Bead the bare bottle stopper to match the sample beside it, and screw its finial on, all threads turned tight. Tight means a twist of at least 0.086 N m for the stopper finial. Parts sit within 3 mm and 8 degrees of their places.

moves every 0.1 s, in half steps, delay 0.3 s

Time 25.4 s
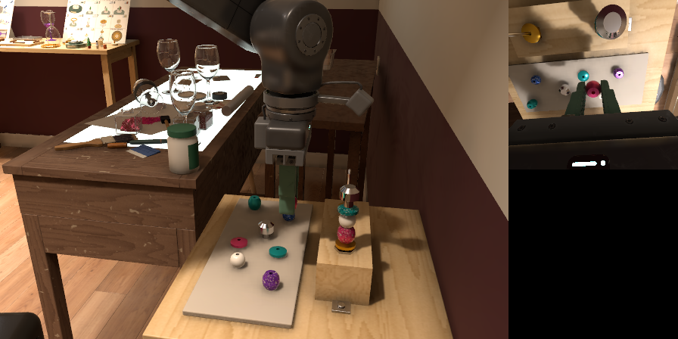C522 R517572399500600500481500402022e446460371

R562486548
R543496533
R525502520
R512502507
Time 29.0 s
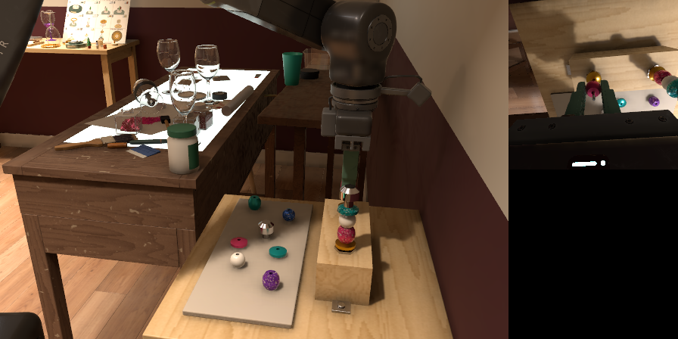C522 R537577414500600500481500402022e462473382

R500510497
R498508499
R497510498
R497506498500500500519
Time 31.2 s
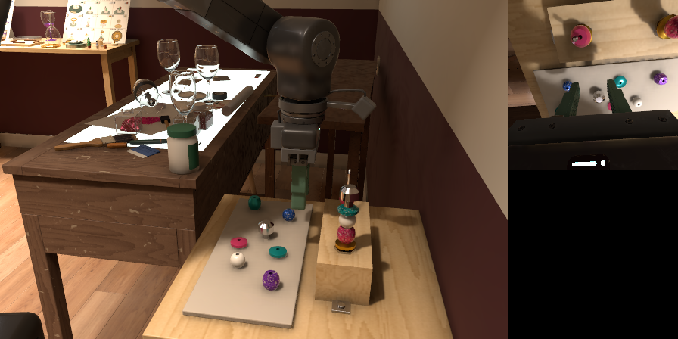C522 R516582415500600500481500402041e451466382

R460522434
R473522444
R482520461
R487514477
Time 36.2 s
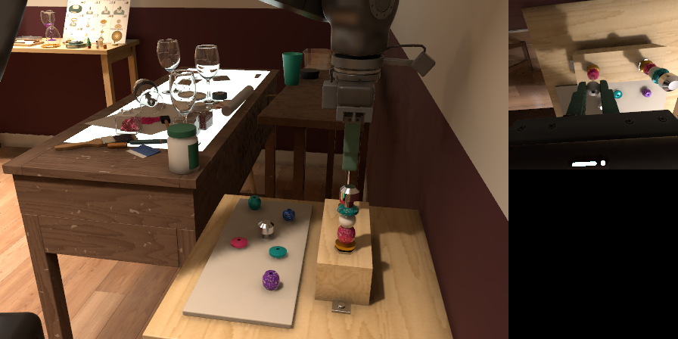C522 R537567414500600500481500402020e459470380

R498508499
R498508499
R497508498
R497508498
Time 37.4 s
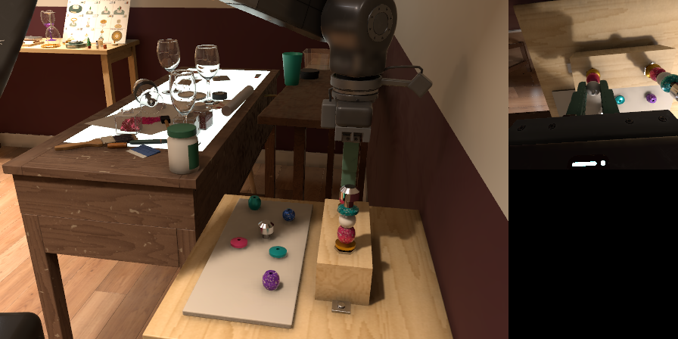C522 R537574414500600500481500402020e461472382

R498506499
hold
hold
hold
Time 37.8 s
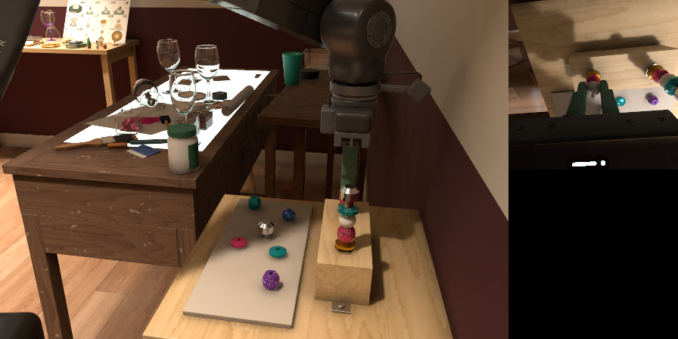C522 R537576414500600500481500402020e462473382

hold
hold
hold
R486496499
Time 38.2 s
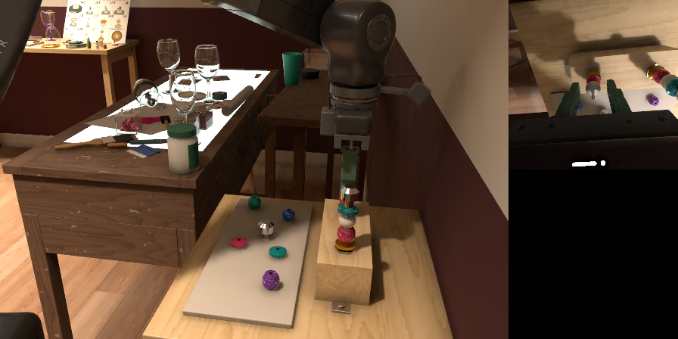C522 R537577414500600500481500402041e462473382

R470496502
R445498506
R424502504
R408506498
R405514485
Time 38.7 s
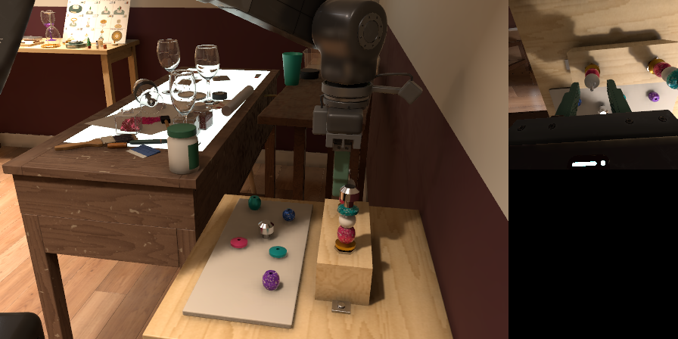C522 R533576414500600500481500402041e460472382

R415528470
R433540456
R465544450
R494540455
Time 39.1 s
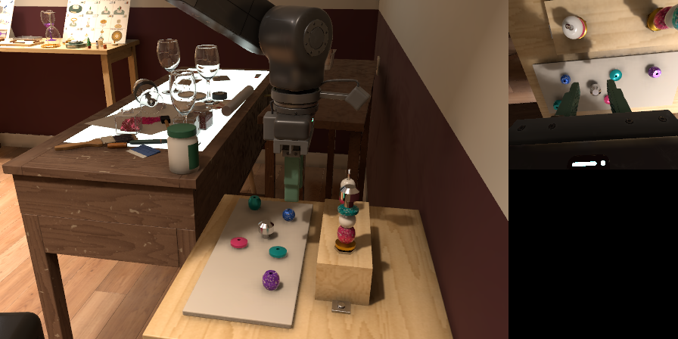C522 R514579413500600500481500402041e449465380

R510530470
R513518483
R509506492
hold
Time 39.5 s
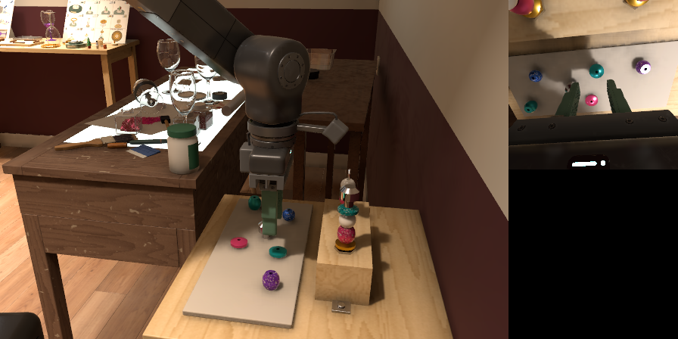C522 R508588404500600500481500402041e448463378

hold
R498510499
R498522499
R498530499
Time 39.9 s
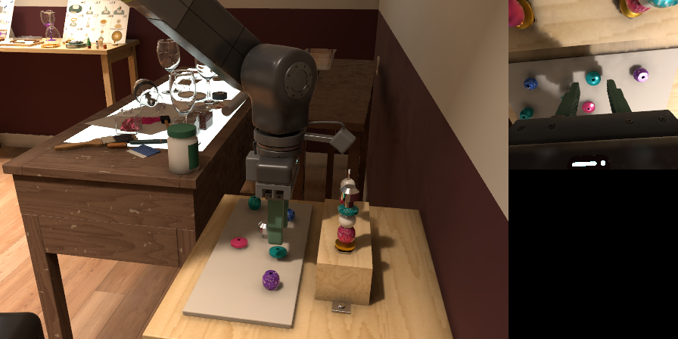C522 R510590403500600500481500402041e450464378

R498532499
R498526499
R498516499
R498506499
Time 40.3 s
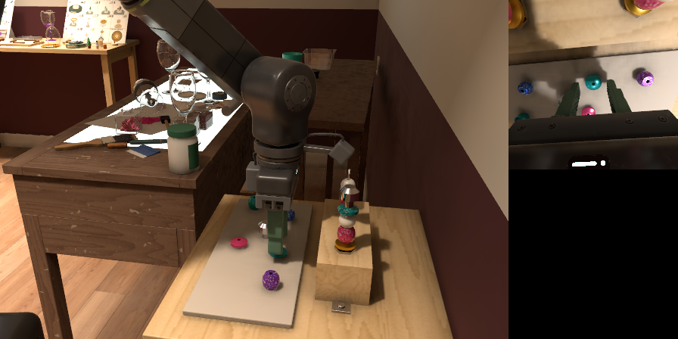C522 R510595403500600500481500402041e452466380

hold
hold
R498498499500500500469
hold
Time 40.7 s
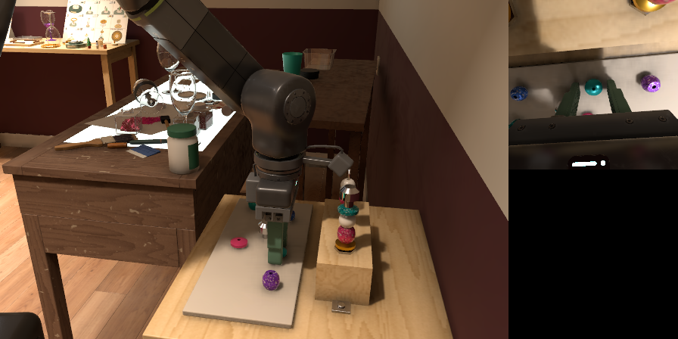C522 R510598403500600500481500402041e455468381

hold
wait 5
R500484497
R503466500
R510438503
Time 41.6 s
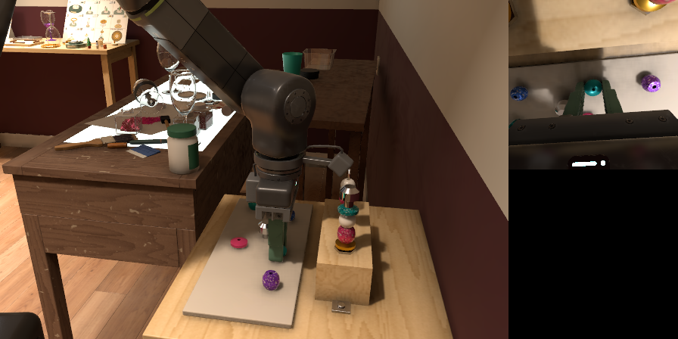C522 R510598403500600500481500402026e455468381

R522416507497500500500
R537406514
R551408519
R565416524
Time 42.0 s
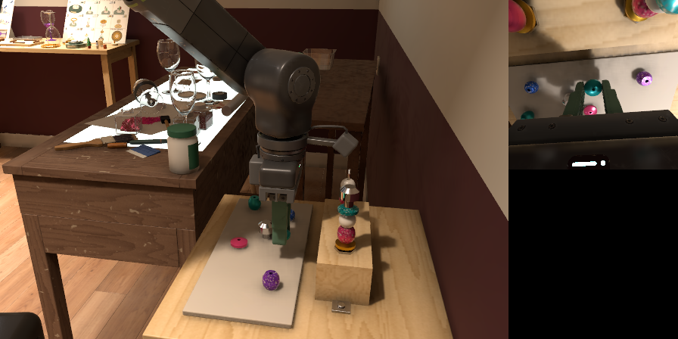C522 R512586404500600499481499402026e450464378

R572428528499500502500
R572454528497500500500
R565478524
R545496517
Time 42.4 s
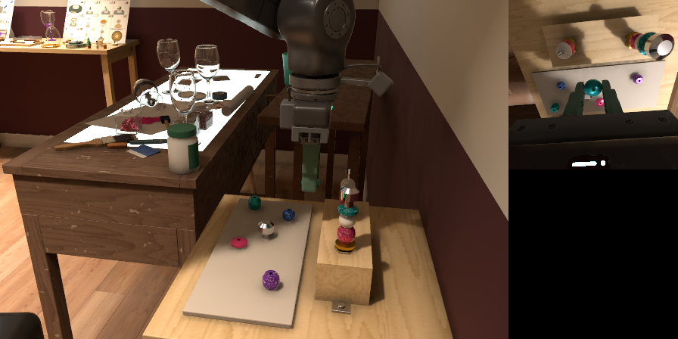C522 R524570408500600498481498402026e450464376

R525506510500500500500
R510506503
hold
hold
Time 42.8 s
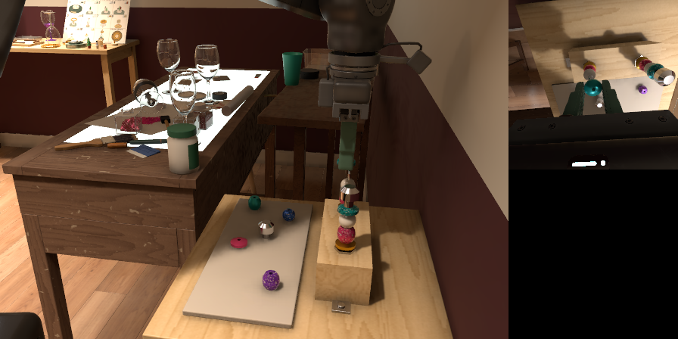C522 R536566413499600497481497402026e458470380

hold
R498500499
R498504499
R498508499
R498508499
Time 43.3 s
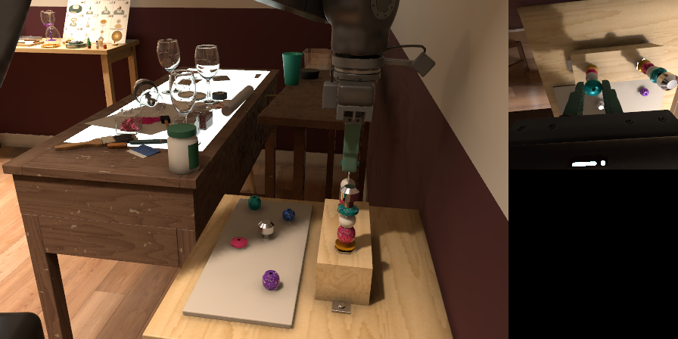C522 R537567413499600497481497402026e459471381

R498508499
R498508499
R498508499
R498508499
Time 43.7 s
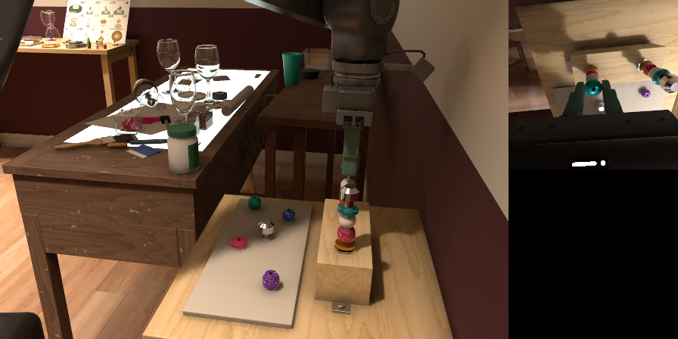C522 R537569414499600497481497402026e460471381

R498508496
R498508496
R498506499500500500515
hold
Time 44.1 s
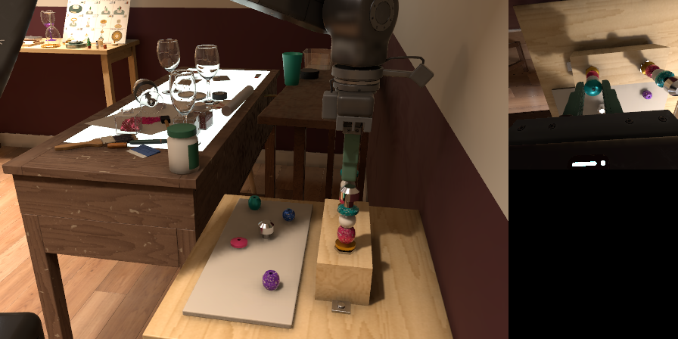C522 R537571414499600497481497402026e461472382

hold
hold
hold
hold
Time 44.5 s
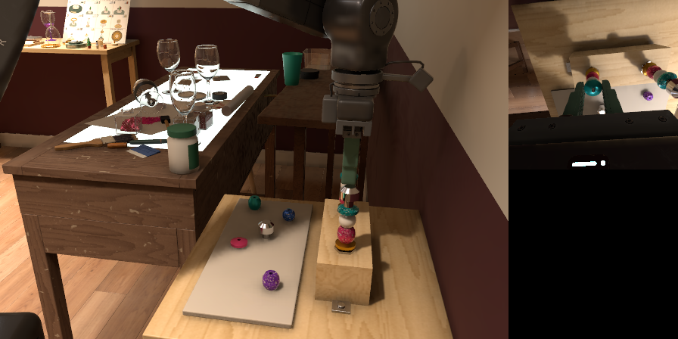C522 R537572414499600497481497402028e461473382

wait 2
R494484498501486498500
R483470499501474498500
R458458503500470500500
R434460504502468501500
R414490504503468500500
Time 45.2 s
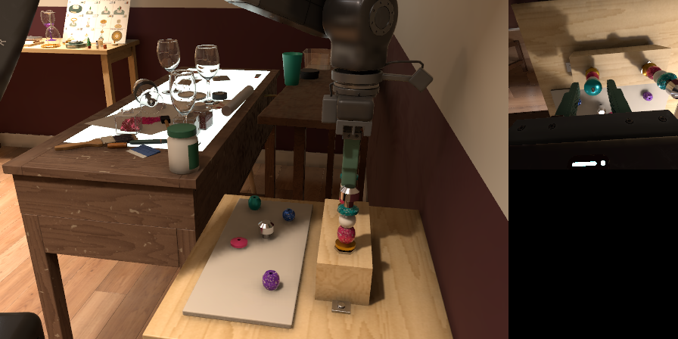C522 R536572414499600497485497401041e460472382

R406528501503468500500
R413560501502468501500
R428572502502470501500
R446574501502470501500
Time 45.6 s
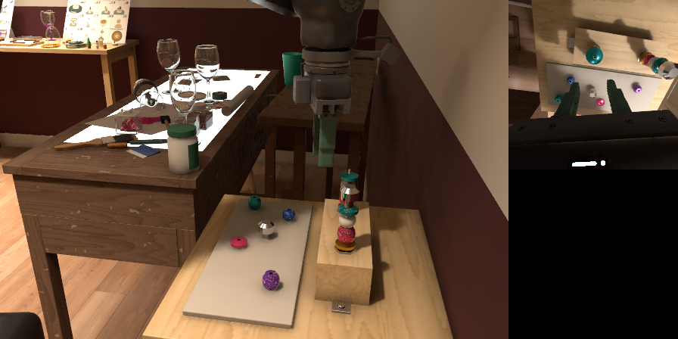C522 R524566415500600498508498400041e450465379

R463564499502468501500
R478548499502468501500
R488530499503472500500
R494514498501482498500
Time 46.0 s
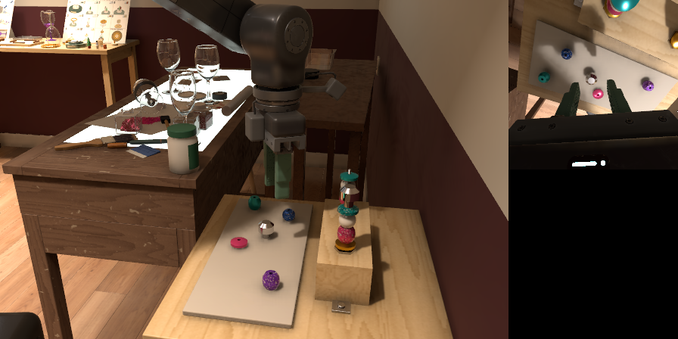C522 R509580416500600499530499405041e446463380

R497502498500494500500
hold
hold
R498510499500500500497
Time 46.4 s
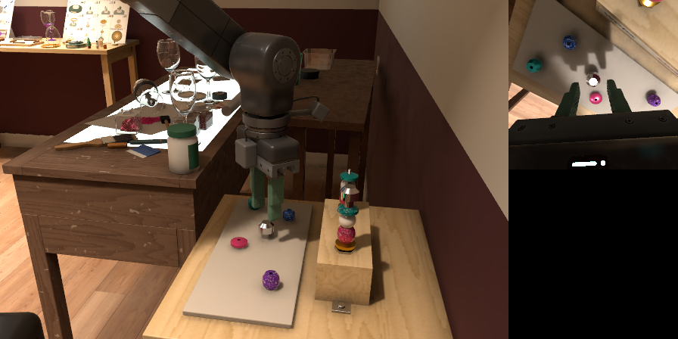C522 R506588416500600500548500412041e447465383

R498524499500500500497
R498534499
R498534499500500500497
R498528499
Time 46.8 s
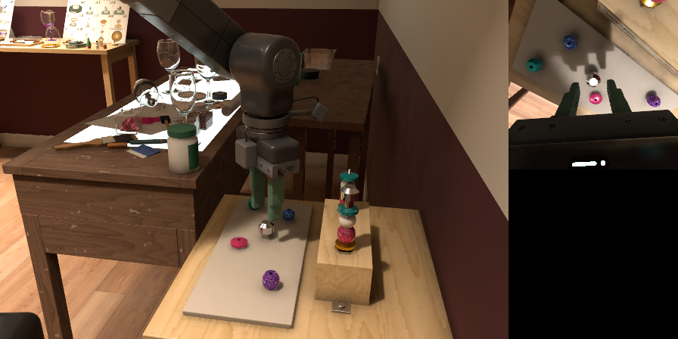C522 R506588416500600500548500413041e447465383

R498518499
hold
hold
R500498497501500498472
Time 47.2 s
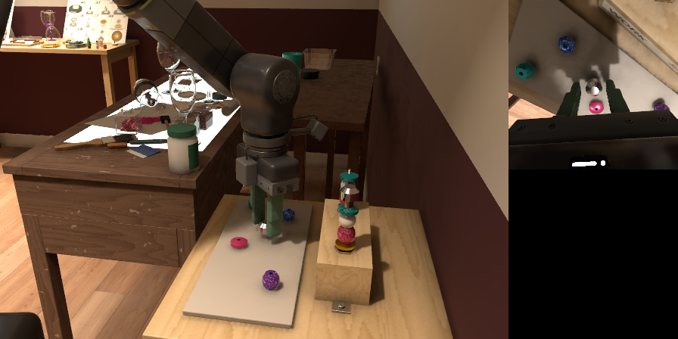C522 R506595416500600500549500413038e451468386

hold
hold
hold
hold
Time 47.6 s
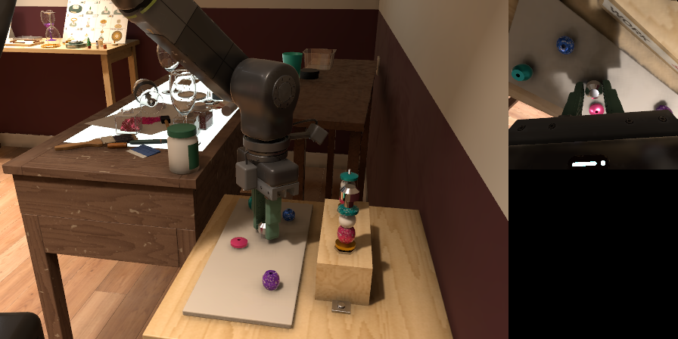C522 R506596416500600500549500413024e451469387

hold
R500494497500486500500
R500488497500470500500
R501478498500464500500
R504470498500464500500
R510462497500464500500
